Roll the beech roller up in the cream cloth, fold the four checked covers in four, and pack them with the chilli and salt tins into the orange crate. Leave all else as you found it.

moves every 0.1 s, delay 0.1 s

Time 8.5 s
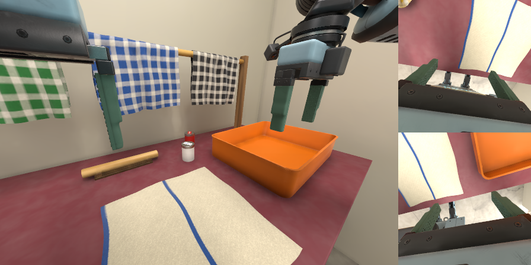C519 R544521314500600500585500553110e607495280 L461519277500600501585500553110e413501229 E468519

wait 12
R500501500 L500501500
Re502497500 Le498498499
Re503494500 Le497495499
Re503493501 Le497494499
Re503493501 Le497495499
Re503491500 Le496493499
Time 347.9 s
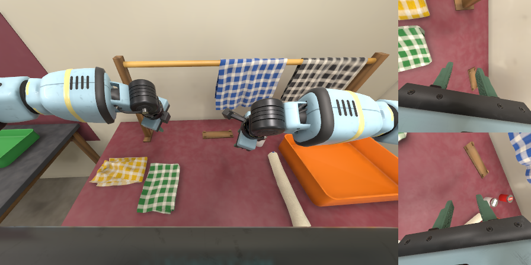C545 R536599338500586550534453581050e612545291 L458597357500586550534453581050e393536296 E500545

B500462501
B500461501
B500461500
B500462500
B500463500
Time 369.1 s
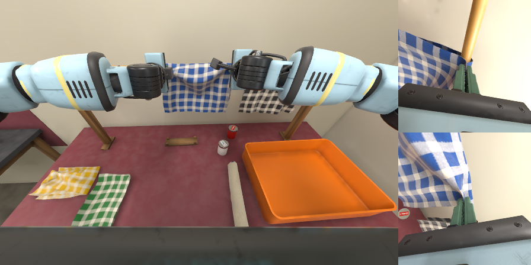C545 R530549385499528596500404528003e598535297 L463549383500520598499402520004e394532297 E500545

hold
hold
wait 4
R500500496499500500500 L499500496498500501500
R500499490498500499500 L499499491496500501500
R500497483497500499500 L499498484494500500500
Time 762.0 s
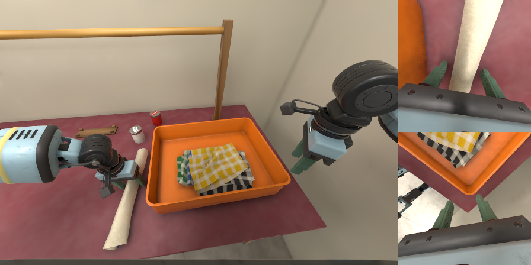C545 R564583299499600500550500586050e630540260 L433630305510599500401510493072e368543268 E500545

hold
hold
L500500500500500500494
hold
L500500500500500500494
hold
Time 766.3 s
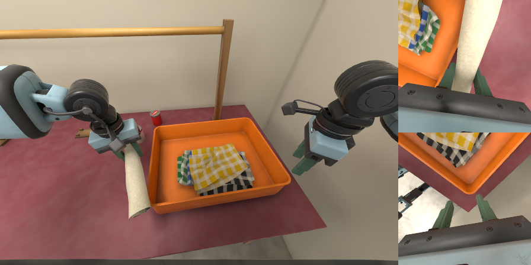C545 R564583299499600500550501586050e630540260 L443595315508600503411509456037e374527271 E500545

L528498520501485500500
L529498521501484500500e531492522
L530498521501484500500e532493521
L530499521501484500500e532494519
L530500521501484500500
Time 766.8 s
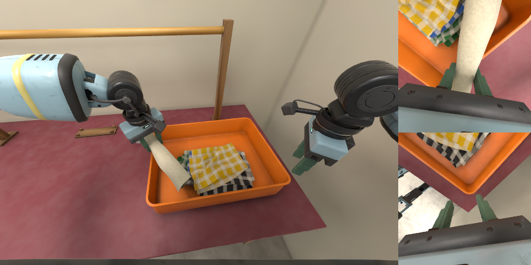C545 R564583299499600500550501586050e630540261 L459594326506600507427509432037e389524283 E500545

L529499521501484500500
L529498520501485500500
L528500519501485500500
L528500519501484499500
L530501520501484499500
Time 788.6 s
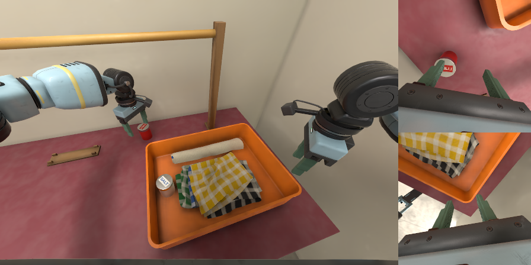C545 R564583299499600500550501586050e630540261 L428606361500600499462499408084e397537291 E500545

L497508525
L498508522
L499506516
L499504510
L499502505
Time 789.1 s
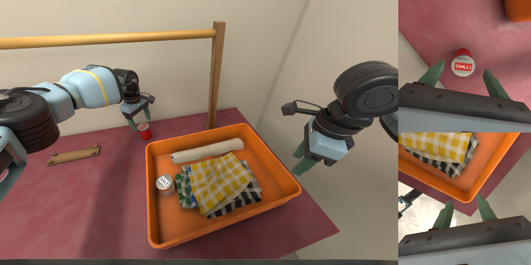C545 R564583299499600500550501586050e630540261 L427609372500600499462499408084e413546297 E500545

hold
hold
hold
L499506500
L499513500500500500497
L499520499
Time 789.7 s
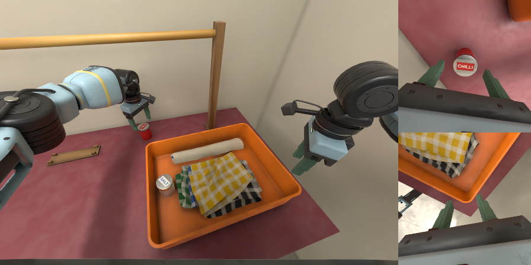C545 R564583299499600500550501586050e630540261 L426611373500600500462499408084e414547298 E500545

L500524499
L500526499
L500525499500500500497
L500519500
L500513500
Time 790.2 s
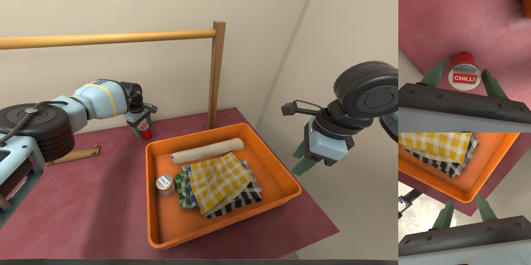C545 R564583299499600500550501586050e630540261 L426623372500600499462499408078e415553298 E500545

L500507500
hold
hold
L500499500500500500495
hold
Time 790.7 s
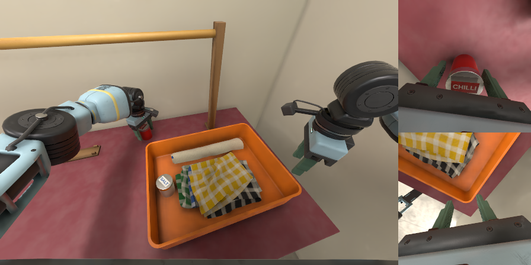C545 R564583299499600500550501586050e630540261 L426627372500600499462499408078e416556298 E500545

L499500500500500500495
hold
L500500500500500500495
hold
L500500500500500500495
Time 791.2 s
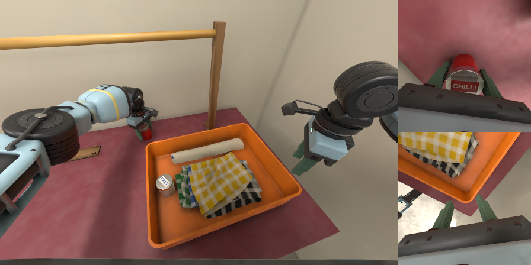C545 R564583299499600500550501586050e630540261 L426626372500600499462499408063e416556298 E500545

hold
L500500500500500500495
hold
L500500500500500500495
hold
L500500500500500500495
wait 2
L500494500
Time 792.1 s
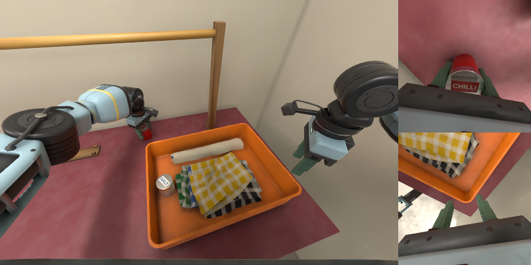C545 R564583299499600500550501586050e630540261 L426626372500600499462499408055e416556298 E500545

L500488499
L498482497
L497479493
L494478485
L491480476e462472486
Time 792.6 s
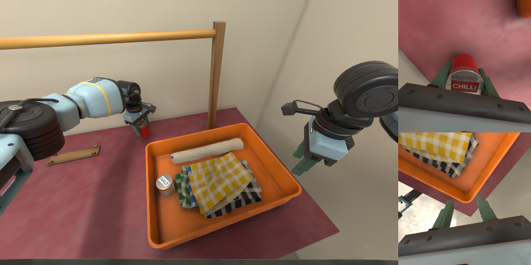C545 R564583299499600500550501586050e630540260 L425617369499600500462499408055e407548296 E500545

L488481466e455471479
L489481458
L492482454
L497481455
L503479457
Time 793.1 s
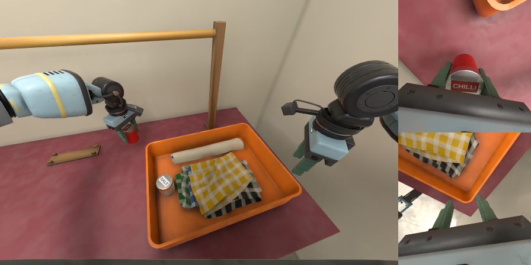C545 R564583299499600500550501586050e630540261 L420609349500600500462500408055e388537285 E500545

L508476458
L511475458
L512477458
L512482459e487487482
L514487460
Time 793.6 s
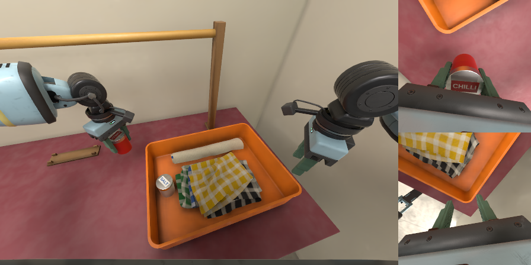C545 R564583299499600500550501586050e630540261 L425597327500600500462500408055e375529273 E500545

L519492461
L524496461
L531497463
L537498464
L540499466e520487515
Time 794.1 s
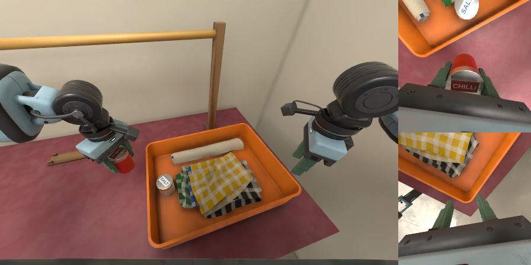C545 R564584299499600500550501586050e630540261 L438595306500600500462499408055e372525269 E500545

L541498468
L540498470
L537499473
L534502475
L531506477
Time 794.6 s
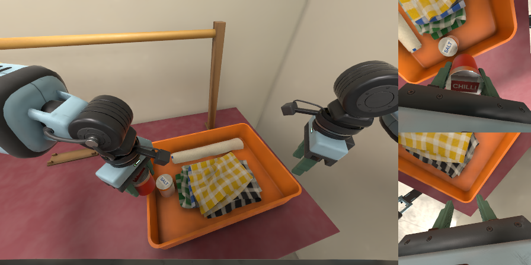C545 R564583299499600500550501586050e630540261 L459594290499600500462499408055e385519278 E500545

L529512479e532496518
L527518481e533498518
L521521485
L514523490
L507523495e514510510
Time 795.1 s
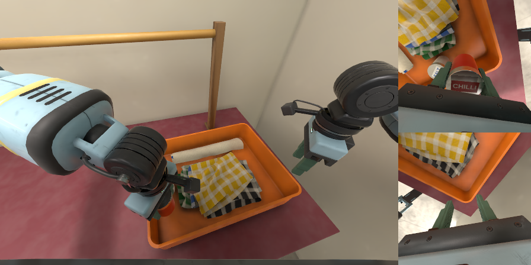C545 R564583299499600500550501586050e630540261 L473603280499600499462499408055e402518288 E500545

L503523497e524484502
L501523498e545453492
L500522499500500500500e562442484
L499517500e558457483
L499511501e544475486
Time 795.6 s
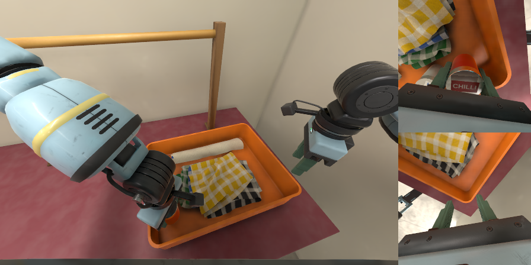C545 R564584299499600500550501586050e630540261 L474616279499600500462499408055e422505287 E500545

L499506501e523488492
hold
hold
hold
L501503499500501500500
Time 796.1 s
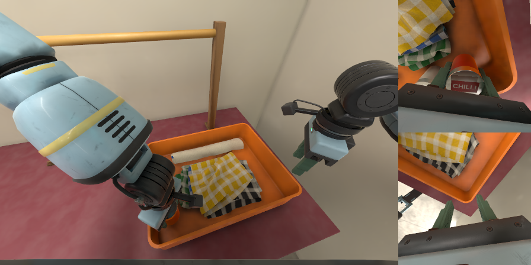C545 R564583299499600500550501586050e630540261 L474618279500600500462500408055e434498283 E500545

L502507499500503500500e512502501
L502510499500505500500e516503502
L503511498500506500500e514504503
L502510498500505500500e513504502
L500507500500504500500e512501499
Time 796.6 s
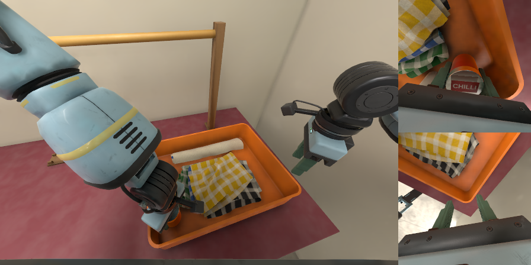C545 R564584299499600500550501586050e630540261 L476623278500600500455499411055e440500284 E500545

L500505500500503500500e510500499
L500504500500502500500e509501499
L500503500e506500499
L500501500500501500500
hold
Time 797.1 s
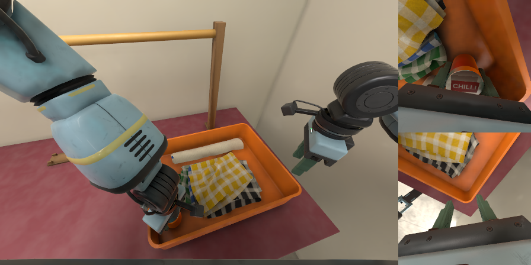C545 R564583299499600500550501586050e630540261 L476625278500600500451499413055e445500284 E500545

hold
hold
L500500500500500500511
hold
hold
hold
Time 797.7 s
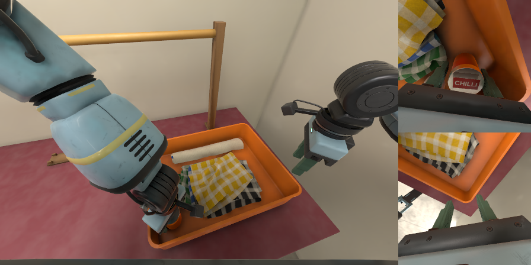C545 R564583299499600500550501586050e630540261 L476625278500600500451499413066e445500284 E500545

hold
L500495500
L500489500e485497500
L500483500e474496500
L500479500e469497500
L500477501e467498499
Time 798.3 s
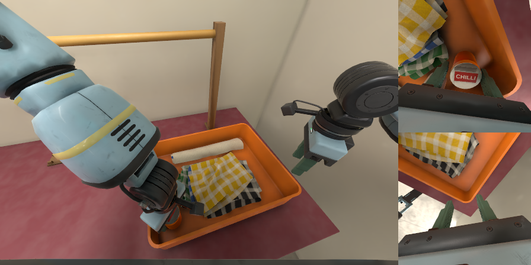C545 R564584299499600500550501586050e630540261 L476619278500600500451499413066e439499284 E500545

L500476501500500500503e468499498
L499476501500502500500e468500497
L497474503500503500500e465502496
L491472507500504500500e458506495
L484472511500505500500e450512494
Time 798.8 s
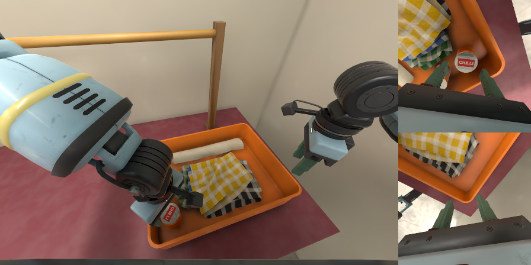C545 R564583299499600500550501586050e630540261 L474605279500600499448499414069e421498282 E500545

L479475513500506500500e448519494
L476480513500506500500e451523493
L474485512500505500500e455524491
L472489511500505500500e459526489
L469491511500505500500e462518483
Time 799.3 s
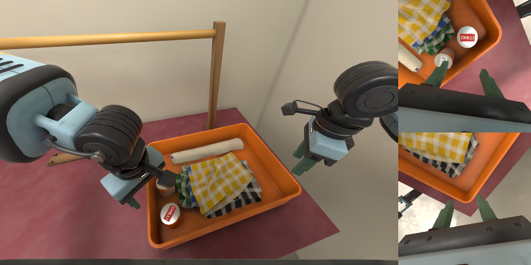C545 R564583299499600500550501586050e630540261 L462594286500600499440499420069e394508278 E500545

L466491510500505500500e463518479
L463491509501505500500e462523476
L460493509501505501500
L456495509500505501500
L454495509500504500500e468525467
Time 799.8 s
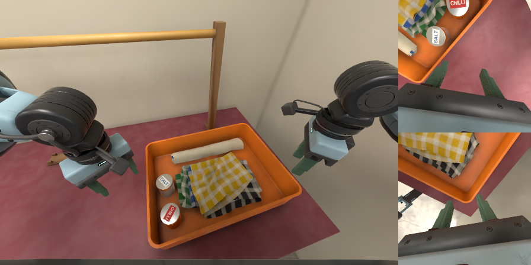C545 R564583299499600500550501586050e630540260 L442589290500600500432500427069e373520266 E500545

L450496509500504500500
L449497508500505501500
L458498506500504501500
L471499505500503501500
L485500503
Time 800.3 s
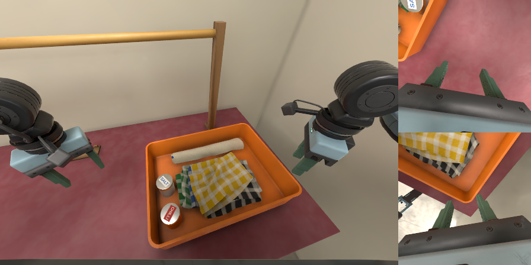C545 R564583299499600500550501586050e630540261 L417588294500600499427500432069e358532248 E500545

hold
hold
hold
hold
hold
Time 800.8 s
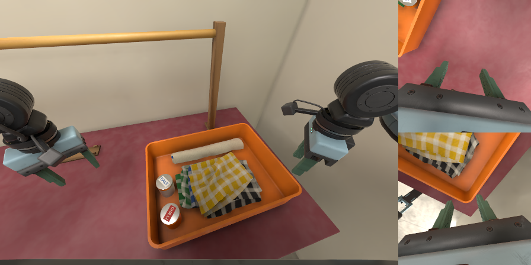C545 R564583299499600500550501586050e630540261 L415588295499600499426499433069e357534245 E500545

hold
hold
hold
hold
hold
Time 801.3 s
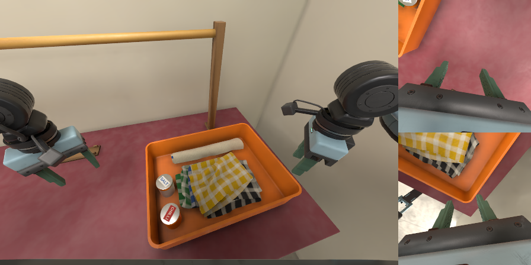C545 R564583299499600500550501586050e630540261 L415588295499600499426499433069e357534246 E500545

done
